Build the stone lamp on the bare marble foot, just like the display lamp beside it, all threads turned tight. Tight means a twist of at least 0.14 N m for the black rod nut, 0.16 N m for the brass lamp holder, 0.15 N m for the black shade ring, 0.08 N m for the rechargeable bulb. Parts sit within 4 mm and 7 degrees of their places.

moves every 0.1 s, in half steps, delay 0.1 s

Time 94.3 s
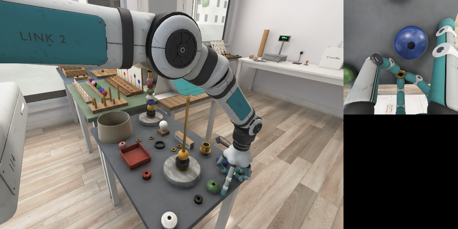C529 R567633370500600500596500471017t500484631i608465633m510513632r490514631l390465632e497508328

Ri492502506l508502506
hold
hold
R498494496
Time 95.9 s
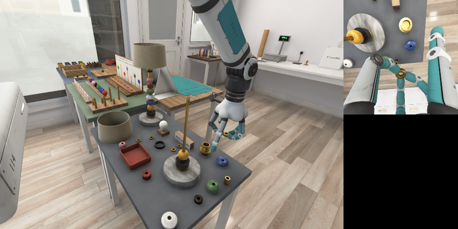C529 R551585375500600500593500462017t500484631i598468641m510513632r490514632l405469643e484461328

R449398507500508500500
R442402501499508501500
R435406494500506503500
R427414487501506501500
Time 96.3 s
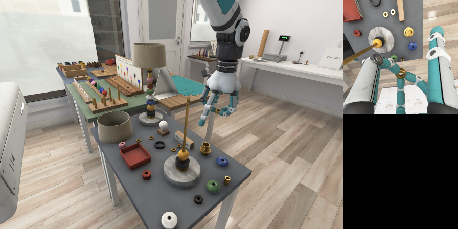C529 R538561377501600500590499456017t500484631i598468641m510513632r490514632l405469643e468441322

R420422480499506501500
R418434476499506501500
R425446474
R444462478
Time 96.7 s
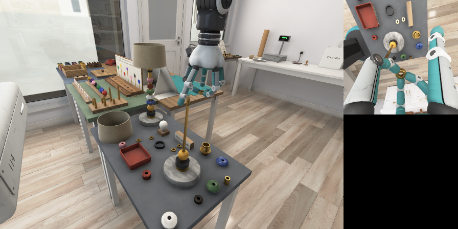C529 R523546373501600500588500453017t500484631i598468641m510513632r490514632l405469643e457430316

R461476483499502501500
R481488491
hold
R500498497
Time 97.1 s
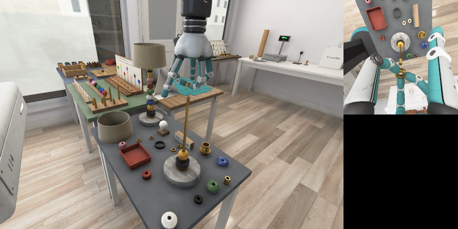C529 R514541370500600500587500451017t500484631i598468642m510513632r490514632l405469643e450425311

hold
R498498496
hold
Rt500508495m493493494l499500499
R500500494
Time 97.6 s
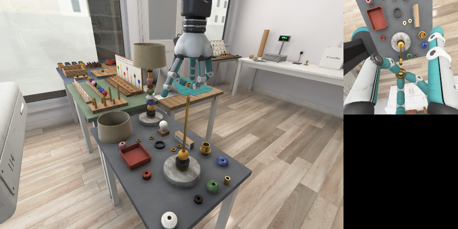C529 R514541370500600499587500451017t500484631i598468641m510513632r490514632l405469643e450425311

hold
Rm494493494l502501501
hold
hold
R500518497r506494495l503501501
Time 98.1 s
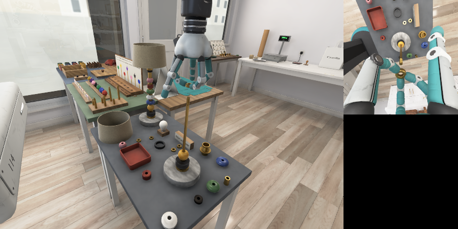C529 R514541370500600499587500451017t500484631i598468641m510514632r490513632l406470643e450425311

R500536497t500507496m495494495r505495496
R501538499t500506496m495495495l503501501
R500530497m496495496r504496497
R498522496t500505496m496496496
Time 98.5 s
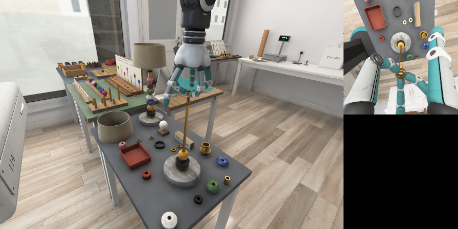C529 R514548370500600499587500451017t500483632i598468641m510514632r490514632l410471645e452427313

R498518496t500505497
R499520499
R499526499m496496497
R500526497
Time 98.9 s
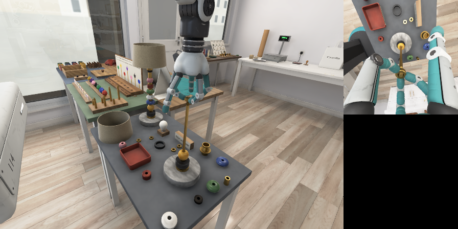C529 R514554370500600499587500451018t500483632i598468641m510514632r490514632l410471645e455429315

R500524497r504497497
R500514497
hold
hold
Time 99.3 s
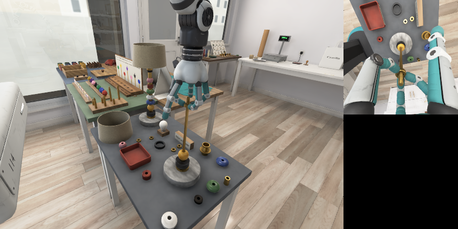C529 R514557370500600499587500451018t500483632i598468641m510514632r490514632l410471645e456430316

hold
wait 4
Rt500504497m501502500r503496497l502500501
Rm502502501
Rm503504503
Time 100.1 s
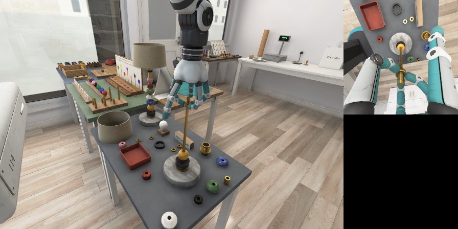C529 R514557370500600499587500451019t500483632i598468641m511516633r490514632l411471645e456430316

Rm503504503
Rm503504503
Rm503504503
Rm503504503
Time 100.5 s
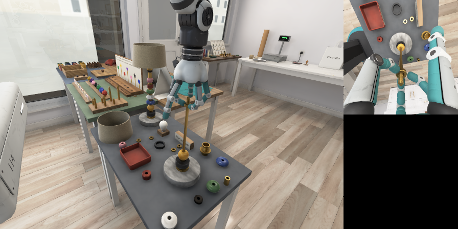C529 R514557370500600499587500451023t500484631i598468641m515520636r491514632l412471646e456430316

hold
hold
R501502499505500494500m504506503
R501508499511500488500
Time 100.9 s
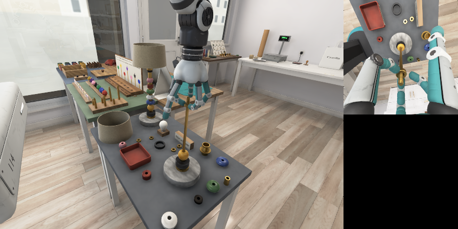C529 R514558370500600500587500451025t500484631i598468641m517523638r491514632l412471646e456430316

R500510497514500485500
R500510497516500485500
R500510497518500484500
R500510497516500482500
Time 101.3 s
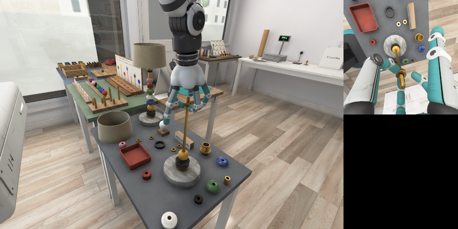C529 R514560370511599511587495451029t500484631i598468641m520528641r490514632l412471646e453428314

R500510497516500482500
R500510497516500482500
R500510497516500482500
R500510497516500482500
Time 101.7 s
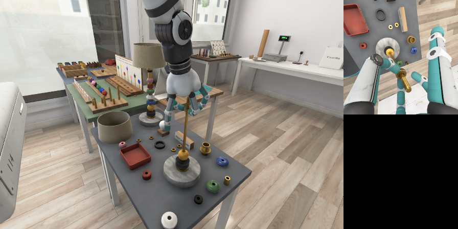C529 R514562370524594522586490450029t500484631i598468641m520528641r491514631l412471646e450426311

R500510497516500482500
R500512497516500482500
R500512497516500482500
R500516497515500484500
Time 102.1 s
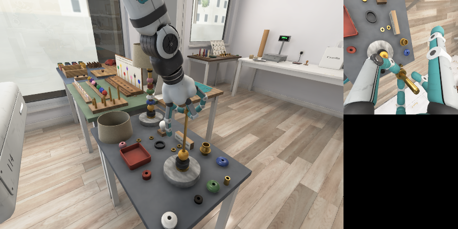C529 R515564371538586535584484448029t500484631i598468641m520528641r491514631l412471646e450425311

R501534499511500488500
R501556499507500493500
R501570499
R501576499
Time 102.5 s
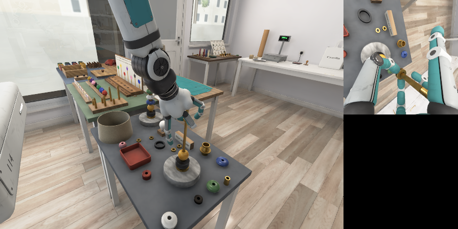C529 R515573371543581539583482447029t500484631i598468641m520528641r491514631l412471646e454429315

R501576499
R501576499
R500576497
R501572499
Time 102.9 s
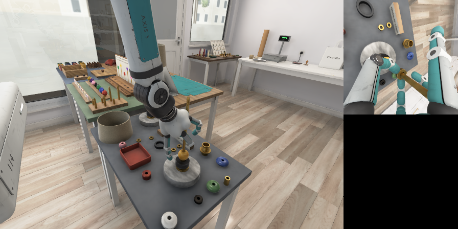C529 R515592371543581539583482447029t500484631i598468641m520528641r491514631l412471646e467443327

R501558499
R500542497
R500530497
R501522499
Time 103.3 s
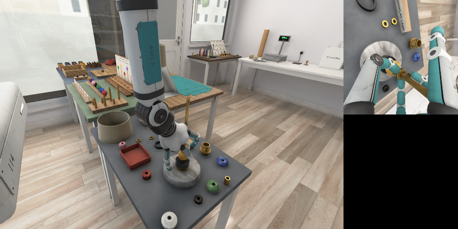C529 R515603371543581539583482447029t500484631i598468641m520528641r491514631l412471646e473452332

hold
hold
hold
hold
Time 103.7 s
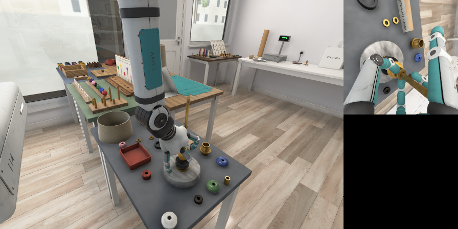C529 R515604371543581539583482447029t500484631i598468641m520528641r491514631l412471646e473453332

Rt500502499i501500499r501498499
R500500497t500501500i501500500r500499500
Rt500499500m500500501r500501500
Rm501501502r499501500
Rt500498500m501501502
Ri499500501m501502502r499501500
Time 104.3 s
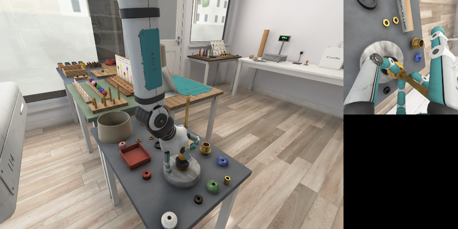C529 R515604371543581539583482447031t500483630i598468641m521529642r491515631l412471646e473453332

Rt500497501r498502500
Ri499500501m500499500r498502501
R497498497i501500500m499498498
Rt500498501m498498497
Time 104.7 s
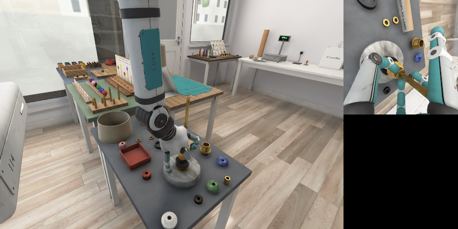C529 R515604371543581539583482447034t500481630i598468642m521529643r489517631l412471646e474453332

R493490490t500497501i503499498m499499497l495499498
R481476479t500494501i509497493m500501497r497503500l487496493
R468460467t500494501i509497493m501501497r496504500l487496492
R456446459i505498496m501501497r496504501l487496492
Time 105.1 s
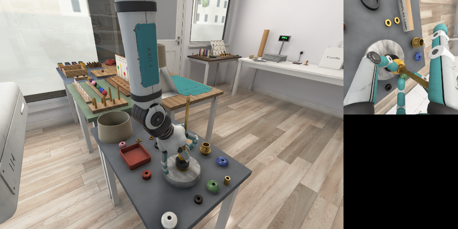C529 R512601368543581539583482447038t500476632i602467638m520528639r488519632l404469642e472451331

R456446459t500498501i510497491l488496491
R466458466i508497493m500499498l490497492
R481474479i507498494m499498497
R493488490i504499496m499498496l498499498
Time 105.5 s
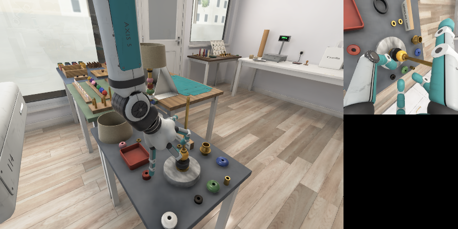C529 R503591360543581540583482447042t500473633i610464632m520527636r485522633l392465634e464439324

Rm499498497l497499498
Ri502499498m499498498
Ri502499498m498498499l496499497
Rt500498502i503499497m499500501r498502502l498499498
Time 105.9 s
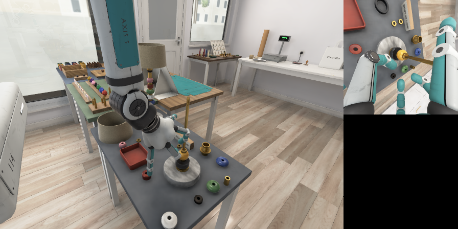C529 R503590360543581539583482447041t500473633i610464632m519525633r485522633l391464632e464439324

Rt500486510i496501504m507510510r491511510l505502504
Rt500467515i485505510m520527516r478529516l515505510
Rt500450512i477507514m528538512r470541512l520507512
Rt500456504i479507512m525534504r473538504l517505509
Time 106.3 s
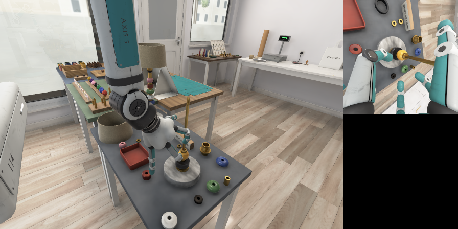C529 R503590360543581539583482447086t500450646i602467637m531542647r470541647l401468641e464439324

Rt500470498m517524498r482525498
Rl504501501
hold
hold
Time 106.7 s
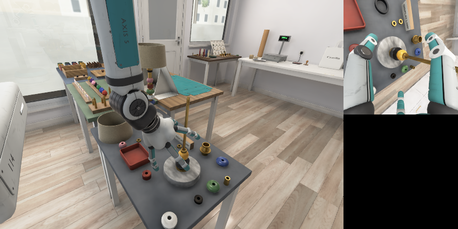C529 R503590360543581539583482447158t500411647i586472646m552572647r447573647l415472647e464439324

R505502474499504501500t500508500i496501501m498497500r502497500l503501500
R512506449496510504500t500511500i493502500m496494500r504494500l506502500
R524510421492516506500t500511500i491503500m495492500r506492500l508503500
R536516408486518509500t500508499i490503499m494492499r506492499l509503499
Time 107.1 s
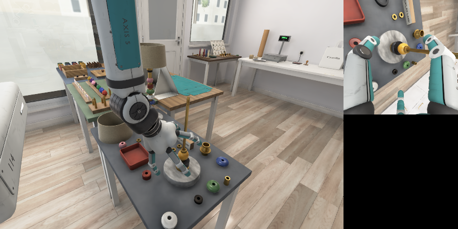C529 R505591353543583535581482444150t500419647i580474647m549568647r450568647l420474647e466439322

R557526419482516516500t500506500i490503500m494492500r506492500l510503500
R579532445480510522500t500505500i490503500m494492500r506492500l510503500
R596536485477500525500t500504500i490503500m494492500r506492500l510503500
R603538522475492526500t500505500i490504500m493491500r506492500l510504500
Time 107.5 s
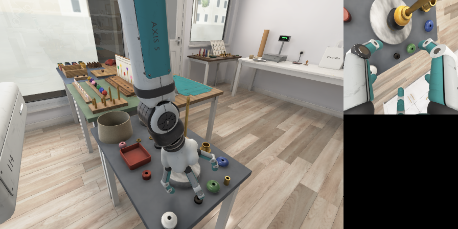C529 R522599338532593518578485440125t500428647i566478647m541557647r459557647l433478647e477443313

R598534547480486525500t500506500i489504500m493491500r506492500l510504500
R590530559484484523500t500507500i489504500m493491500r506491500l511504500
R582524571487484520500t500508500i489504500m493491500r506491500l511503500
R575522584488482516500t500508500i489503500m493490500r507491500l511503500
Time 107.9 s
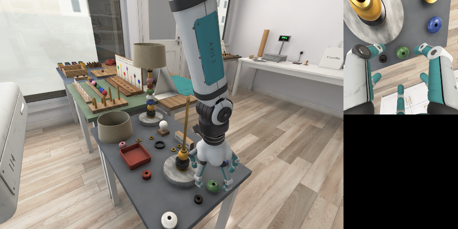C529 R539606349515599508586492449105t500435647i555482647m534547647r465548647l444482647e484454318

R567518598491480513500t500508500i489503500m493490500r507491500l511503500
R559512604493482510500t500508500i489503500m493490500r507491500l511504500
R550508599495484509500t500509500i495502500m497496500r504494500l505502500
R544506590497486506500t500510500i495502500m497496500r503495500l505502500
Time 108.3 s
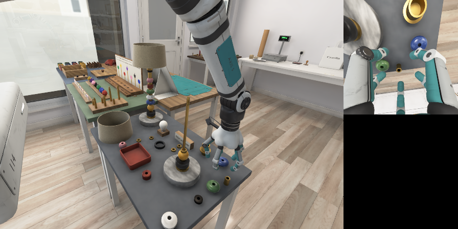C529 R553610370504600502593497462080t500446647i542486647m526536647r473537647l457486647e490473328

R535504571499490504500t500511500r503496500l504501500
R526502551499494501500t500501499m498497499r502497499l503501499
R515500528500496500500t500510497i484505495m490486495r510486495l517505495
R505498510t500502500i499500500m500499500r501499500l501500500
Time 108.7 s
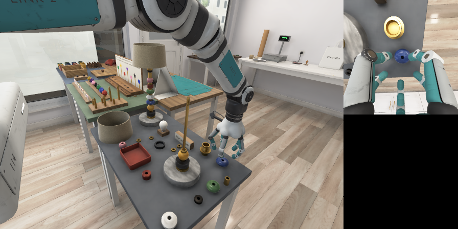C529 R560612384500600500595500469063t500456646i536488646m522530646r478530646l464488646e491492335

Rt500503501
Rt500500501i507498502m505506502r496506502
R501498499500500500500
R501514499t500501500
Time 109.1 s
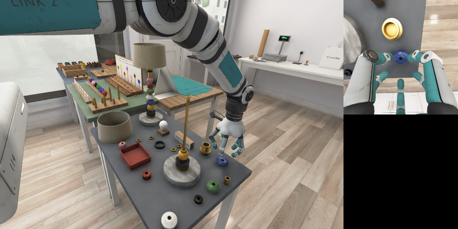C529 R560612385500600500595500469064t500459646i538488647m524532646r477532647l462488647e491492335

R500540497
R498558496
R498564496
R499556499
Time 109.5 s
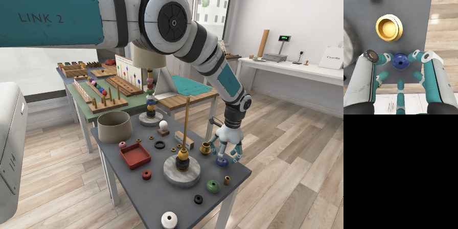C529 R560621385500600500595500469064t500460646i538488647m524532646r476532647l462487647e492499335

R499540499
R499520499
hold
R500498497
